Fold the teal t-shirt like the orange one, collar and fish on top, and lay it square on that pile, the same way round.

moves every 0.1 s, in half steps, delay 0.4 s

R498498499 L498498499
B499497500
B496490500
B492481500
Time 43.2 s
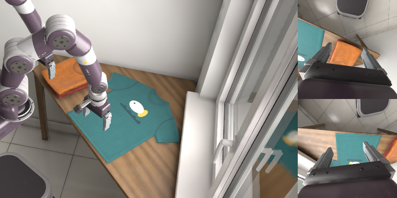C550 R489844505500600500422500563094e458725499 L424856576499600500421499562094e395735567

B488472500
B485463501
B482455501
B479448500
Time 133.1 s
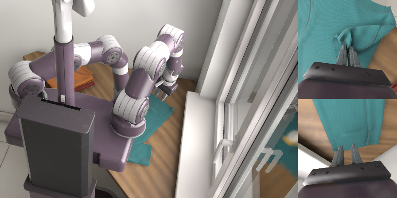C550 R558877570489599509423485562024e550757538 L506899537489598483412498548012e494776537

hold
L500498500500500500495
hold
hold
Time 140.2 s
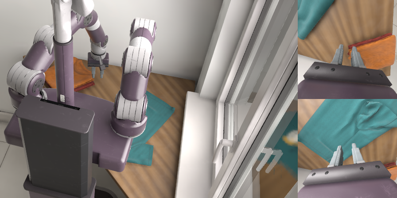C550 R524876557497600501412498452030e523751539 L481876598500600497401499489027e462761566

R485500493501486498500 L486496525502492501500
R489498494501488498500 L489494520503494499500
R493498496 L495496509
R497498497 L497498501
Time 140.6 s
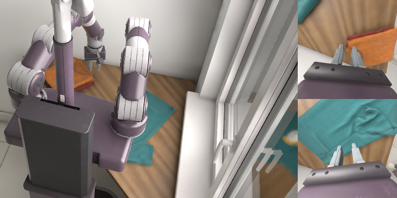C550 R519876555499600500420499439030e519751540 L477875606500600499402500481027e459762569

hold
hold
hold
hold
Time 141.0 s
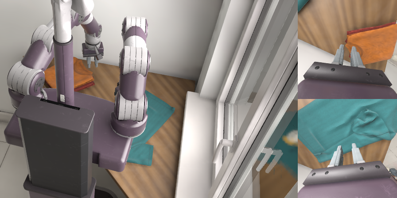C550 R517877554500600500425500434030e517751540 L476875609500600500403500477024e457762570

hold
hold
R503500499 L501496498
hold
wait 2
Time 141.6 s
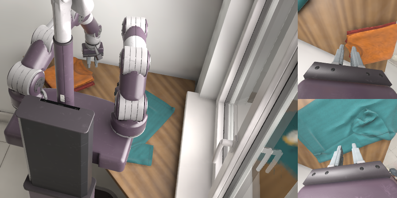C550 R517877554500600500425500434030e517751540 L475875609500600500403500478024e457762570

B500500498
B500502491
B500504480
B499505470
B499507460
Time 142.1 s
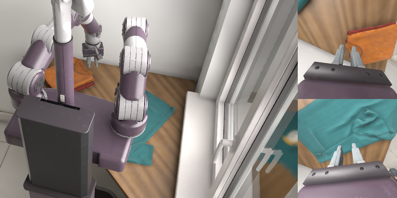C550 R518877554500600500425500434030e517751540 L476874609500600500403500478024e458762570

L501498498 B499509451
R499498497 B499511442
B499512435
B499513429
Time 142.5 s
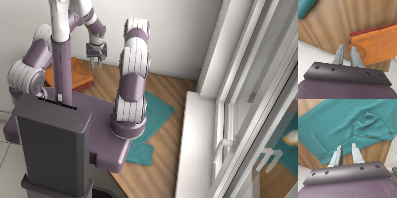C550 R521877551500600500420500439030e520751536 L483874609500600500401500484024e463762570

B499513424
B499514422
B499515420
B499515419
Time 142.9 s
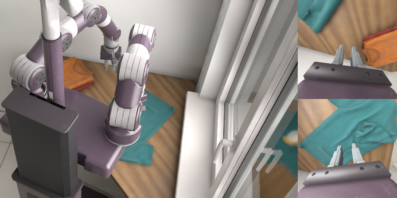C550 R529877541500600500411500455030e526751525 L502874605500600500400500502024e477762571

L498498499500498500500 B499514420
B499514423
B499513427
B499512432
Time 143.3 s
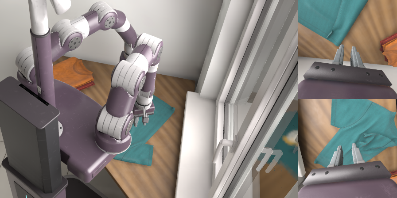C550 R537877526500600500403500477030e530751512 L526874595500600500403500526024e493762567

B499511439
B499510447
B500508456
B500506465
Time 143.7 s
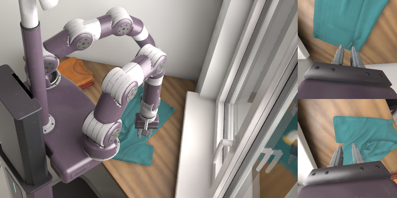C550 R540877510500600500400500499030e531751498 L545874580500600500411500546024e507763561

B499505475
B499503485
hold
hold
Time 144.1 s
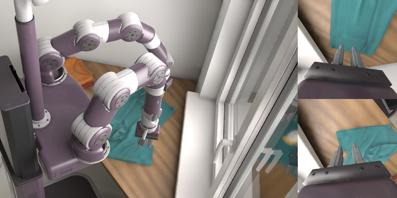C550 R541877500500600500401500514030e530751490 L556874568500600500419500559024e515763555

hold
R501502498 L506502500500500500497
R502506494 L512506502
R505510491 L520512504
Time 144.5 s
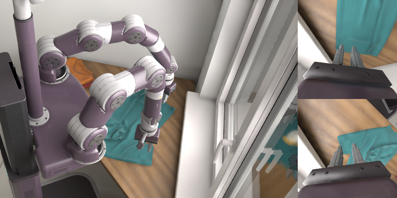C550 R541877497500600500402500518030e529751489 L558874564500600500421500562024e516763554

R507512492500498500500 L524516504
R505516491 L528520505
R506518489 L530522505
R508520490 L528524505
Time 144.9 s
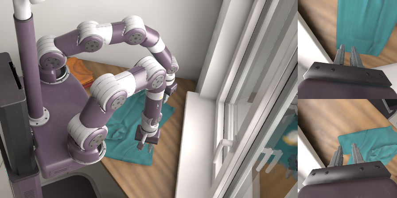C550 R541878496500600500402500518030e530752488 L560876565500600500421500562021e517766554

R508522490500498500500 L526526504501498498500
R505526491 L522530503
R506526494501498498500 L520530504
R504526495 L516530503
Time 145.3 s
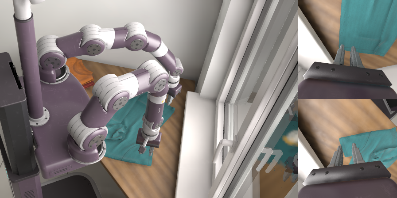C550 R543882494500600500401500517030e533756488 L567881566499600500421500562021e519775554

R501526496 L510530501
R499526497 L504530499
R500524500 L504528501
R500524500 L502526501
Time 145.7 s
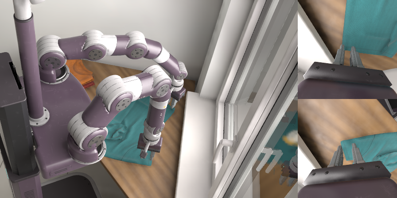C550 R545888493500600500401500516030e536762487 L572887567499600500421500561021e520787554

R498522499 L498524499
R498516499 L498518499
R498512499 L500514500
R498506499
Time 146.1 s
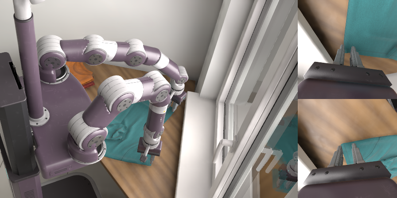C550 R545894492500600500401500516030e536768487 L573894567500600500421500561021e519796554

hold
hold
hold
R498500499 L496500499
